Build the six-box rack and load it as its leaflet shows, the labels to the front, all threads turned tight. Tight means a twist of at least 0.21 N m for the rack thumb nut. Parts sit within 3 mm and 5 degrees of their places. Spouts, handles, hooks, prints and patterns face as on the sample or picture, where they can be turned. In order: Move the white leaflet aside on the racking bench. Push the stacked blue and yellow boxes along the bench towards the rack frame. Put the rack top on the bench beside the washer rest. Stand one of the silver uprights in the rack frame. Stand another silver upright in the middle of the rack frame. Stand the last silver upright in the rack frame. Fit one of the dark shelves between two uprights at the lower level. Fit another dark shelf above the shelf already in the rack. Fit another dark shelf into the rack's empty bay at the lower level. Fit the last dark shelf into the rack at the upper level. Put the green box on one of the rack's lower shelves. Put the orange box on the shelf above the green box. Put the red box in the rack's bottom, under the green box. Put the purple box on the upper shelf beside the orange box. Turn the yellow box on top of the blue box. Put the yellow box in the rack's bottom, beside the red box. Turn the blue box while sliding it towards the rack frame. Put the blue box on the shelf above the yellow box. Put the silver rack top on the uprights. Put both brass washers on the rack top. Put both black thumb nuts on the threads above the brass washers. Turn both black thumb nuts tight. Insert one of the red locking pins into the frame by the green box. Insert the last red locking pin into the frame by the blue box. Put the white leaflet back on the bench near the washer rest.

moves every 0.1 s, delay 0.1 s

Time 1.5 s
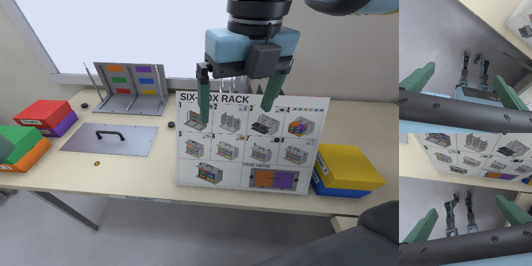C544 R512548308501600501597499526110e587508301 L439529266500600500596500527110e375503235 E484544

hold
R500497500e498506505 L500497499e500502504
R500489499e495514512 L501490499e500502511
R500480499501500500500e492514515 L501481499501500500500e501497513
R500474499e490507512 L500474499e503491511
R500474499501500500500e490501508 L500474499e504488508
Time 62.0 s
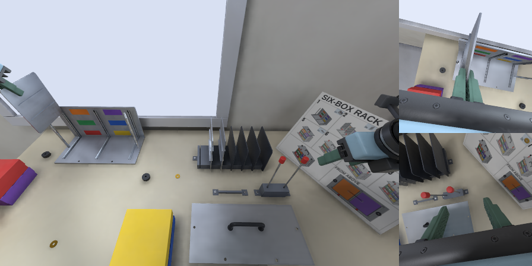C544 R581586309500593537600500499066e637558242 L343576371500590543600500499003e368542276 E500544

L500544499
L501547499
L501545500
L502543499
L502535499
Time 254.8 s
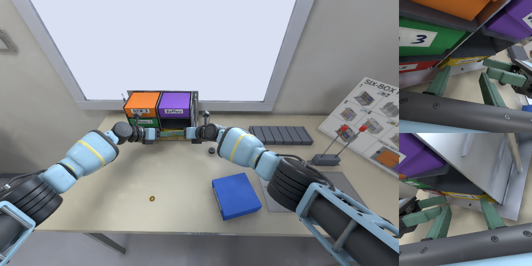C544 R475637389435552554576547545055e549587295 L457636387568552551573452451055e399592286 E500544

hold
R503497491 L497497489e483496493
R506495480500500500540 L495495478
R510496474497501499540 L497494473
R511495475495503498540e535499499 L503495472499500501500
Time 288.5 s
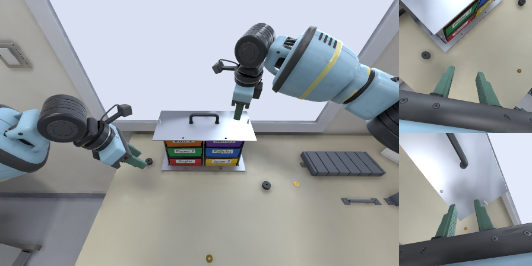C544 R533583353503598518538483591033e593545296 L454602319536591520557496418032e368568274 E500544

R548517482495515502500e539511479 L528526472495493505500
R545523484496514501500 L528524472495493505500
R541530485497513501500 L528525472495493505500
R536536486497512501500 L528526472495493505500
R532539488497510502500 L527524472495493505500e533517518
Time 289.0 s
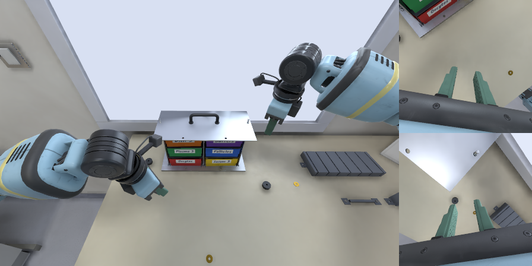C544 R557595344503599510561490579033e611553284 L469616303525596516568495427032e382578284 E500544

R530542489498509501500 L527524472495494505500
R530543489498509501500 L528525472495494505500
R529543489498510501500 L528525471495493505500
R529542489498510501500e514511482 L528525471495493505500
R529542489498509501500 L527525472495493505500
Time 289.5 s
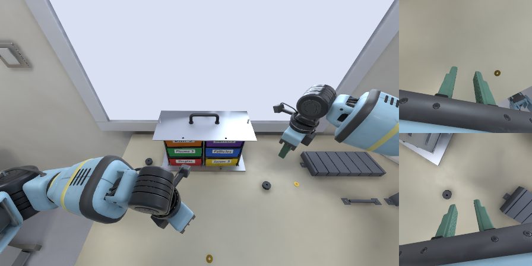C544 R573618338502600506574495567033e621561273 L484630288513599510577496436032e403589290 E500544

R529543489498509501500 L527525472495493506500
R529542489498509502500 L527524472495494505500
R528541490498509502500 L526522473496494505500
R525535491498508501500 L522519477497495504500
R519527493498506500500 L517515483497496503500
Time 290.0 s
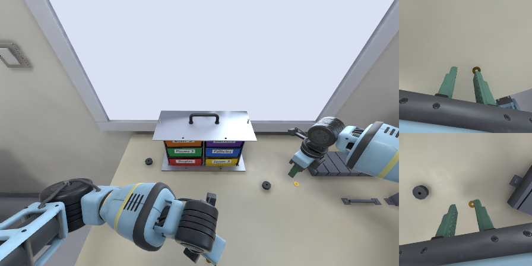C544 R589641332500600501585499553033e625568265 L498643273502600502584500446032e424601288 E500544

R511516496499504500500 L510509490
R504507498 L504503496499499500500
hold
L500500500
hold
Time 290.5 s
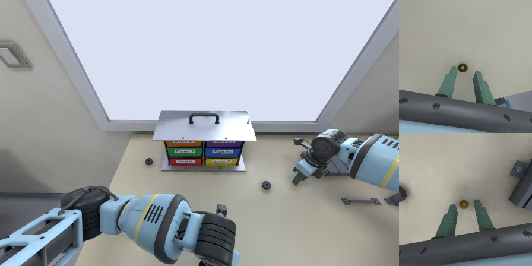C544 R593647330500600500587500549033e626569264 L502646269500600500586500449032e428603286 E500544

R499503500 L499504501
R498509498 L497510503
R498512496 L497514504
R499511497 L498514502
R500508499 L500510501e499499500
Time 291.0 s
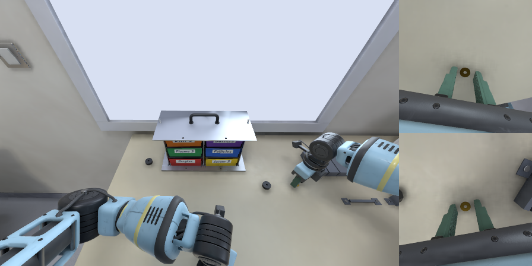C544 R592651329500600500587500549033e625571264 L501651270500600500586500449032e426604285 E500544

R500504500 L500504500e500498501
R500504500500500500468 L500504500500500500468
hold
hold
hold
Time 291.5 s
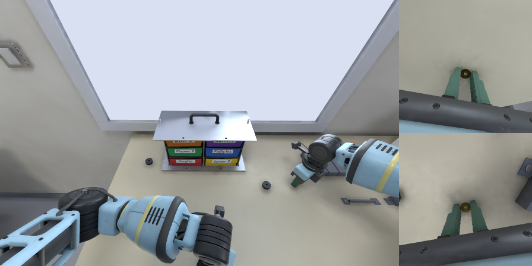C543 R593652330500600501587499549019e625571264 L501652271499600500586501449019e426603286 E500544

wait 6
R500496500 L501493500
R499488500e503492500 L500482503
R497478503 L494473514500501500500
R493476505 L488471524e488478514
R486473510500499500500 L484470534500502500500e482464521
